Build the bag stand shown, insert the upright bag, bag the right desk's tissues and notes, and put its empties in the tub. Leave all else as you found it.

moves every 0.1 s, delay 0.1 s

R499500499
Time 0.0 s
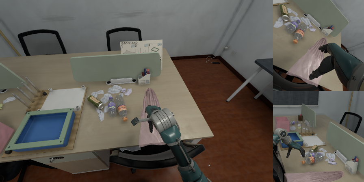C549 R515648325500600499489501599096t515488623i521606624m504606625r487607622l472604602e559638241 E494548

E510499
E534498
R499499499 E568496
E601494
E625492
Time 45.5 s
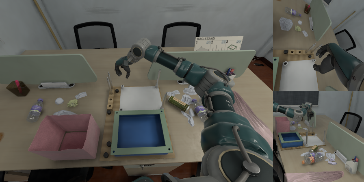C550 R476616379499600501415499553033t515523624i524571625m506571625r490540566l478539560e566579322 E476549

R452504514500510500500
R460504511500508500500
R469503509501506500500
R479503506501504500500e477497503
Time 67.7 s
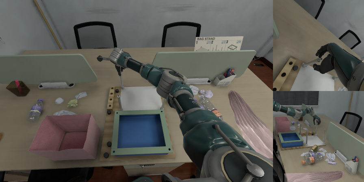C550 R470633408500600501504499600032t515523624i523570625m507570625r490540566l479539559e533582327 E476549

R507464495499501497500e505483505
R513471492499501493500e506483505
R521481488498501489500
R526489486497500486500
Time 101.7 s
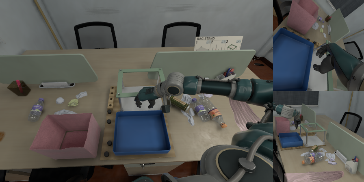C550 R507630332501600509404499526034t515523624i524571625m507572625r490540566l479539560e605562294 E476549

R459518459502509499500
R457517460502510499500
R457519460502510499500
R457518461502510499500
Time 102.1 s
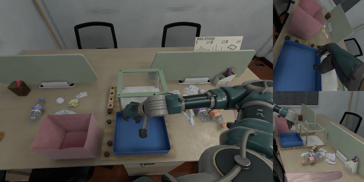C550 R491638315504599511408500539034t515523624i524571625m507571625r490540566l479539560e595573304 E476549

R457518462502510499500e444552520
R457518462502510499500e438552514
R457519462502509499500e434552505
R458520461502509499500e434550496
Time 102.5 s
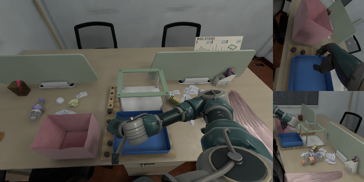C550 R474645300507599512414500551034t515523624i524571625m507571625r490540566l479539560e572595313 E476549

R462524465502508499500e441543488
R468528470502507499500e453534483
R478530480501505499500e472524484
R488529488e487515488
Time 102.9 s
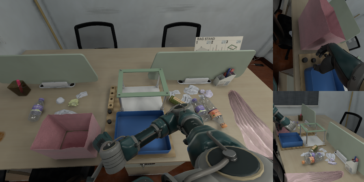C550 R460656288510599514420500560034t515523624i524571625m507572625r490540566l479539560e549613309 E476549

R496523495
R498515498
R499507499
hold
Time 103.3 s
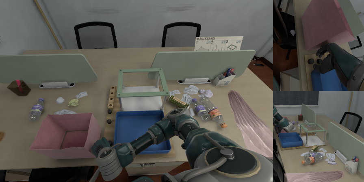C550 R458664286511598514421500561034t515523624i524571625m507572625r490540566l479539560e545617305 E476549

hold
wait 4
R500500500
hold
hold
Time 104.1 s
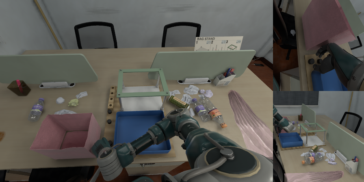C550 R458664286511598514421500561034t515523624i524571625m507572625r490540566l479539560e546617305 E476549

hold
R499508500500501500500
R499516501
R499520501
R499518501
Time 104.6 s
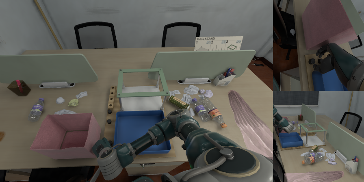C550 R458667287511599514421500562034t515523624i524571625m507571625r490540566l479539560e546618304 E476549

R499516500501500500500
R500513499
R500508498
Re499498502
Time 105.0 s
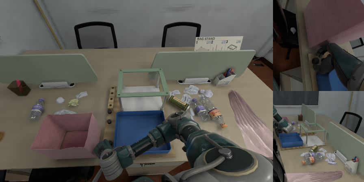C550 R458674287511598514421500561034t515523624i524571625m507571625r490540566l479539560e547619302 E476549

hold
Rt500503500i500498500m500497500
Rt500505500i500496500m500495500
Rt500505500i500496500m500495500
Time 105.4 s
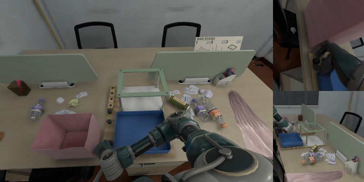C550 R458675287511598514421500562033t515523624i524571625m507571625r490540566l479539560e546619303 E476549

Rt500505500i500496500m500495500
Rt500504500i500495500m500495500
Rt500504500m500495500
Rt500499500i500495500m500499500
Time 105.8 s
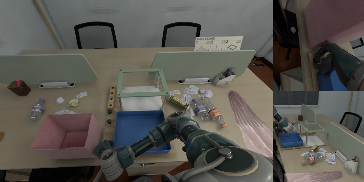C550 R458675287511598514421500562022t515529625i524566625m507565626r490540566l479539560e546619303 E476549

Rt500502499i500499500m500499499
Rt500507498i499498499m500497498r500500498l500500498
Rt500507498i499500499m500497499r500500497l501500497
R499499499t500505499
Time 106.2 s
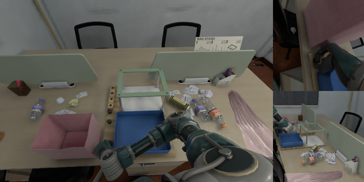C550 R458675287511598514421500562020t515529624i524564625m507564625r490540565l479539559e546619303 E476549

R499493499i500498500r500500497l501501498
R499486499r500501498l500501498
R500482500r500501498
R500481499
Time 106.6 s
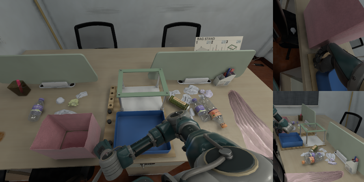C550 R458672287511598514421500561020t515529624i524564625m507564625r490540562l479540556e546619303 E476549

R500485499
R499490499
R499495499
Rt500505499r500500499l500500499
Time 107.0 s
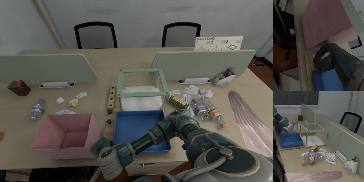C550 R458666287511598514421500562020t515529624i524564626m507564625r490541561l479540555e546618305 E476549

hold
hold
R500491500
R502480503r500501499e500492508
R506469513500499500500e507483515
